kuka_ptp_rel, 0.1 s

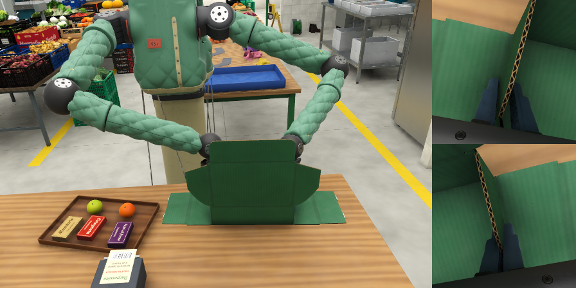R joints 79 8 -110 92 -117 70 -82, 701 178 38, 22 -2 -98, -8 -100 0, 2. L joints 37 65 -61 105 50 -58 38, 723 447 18, 37 -4 -93, -9 -100 0, 16. Torso joints 801. Base. Camera 1626 213 778, -88 -1 -48, 2 100 -6

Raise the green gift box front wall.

R: GRIP(0.0)
L: GRIP(0.0)
